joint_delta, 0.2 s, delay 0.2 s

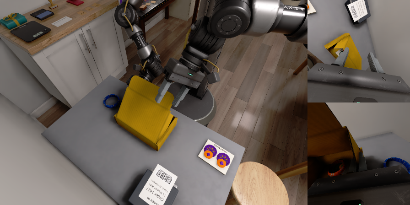R joints 46 9 -110 68 64 -53 -125, 643 -68 85, 98 0 -22, 0 -100 1, 3. L joints 77 27 -79 100 -71 -41 23, 637 124 242, 59 -16 -79, 60 -57 56, 58. Torso joints 843. Base. Camera 895 260 640, -47 -34 -82, -57 82 -2

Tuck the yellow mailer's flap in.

R500502504499487502508502 L561410446408494585718500 B500500500
